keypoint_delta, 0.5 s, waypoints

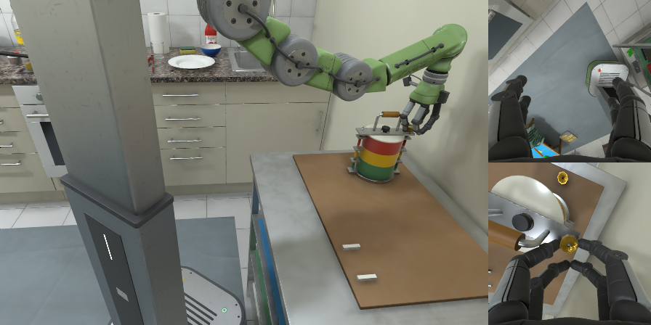R 534 440 866, 0 100 0, 89 0 46, 24, tips 18 -20 147, 18 20 147, -18 8 143, -18 -7 143. L -450 433 1237, 0 100 0, 83 0 -55, 126, tips 18 74 147, 18 -74 147, -18 -74 147, -18 74 147. Base. Camera 629, 2 56 83, 100 -3 0

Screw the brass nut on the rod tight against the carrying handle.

R509500514535500469468499533t500495500i500505500m500513503r500486503 L500500500 B500500500
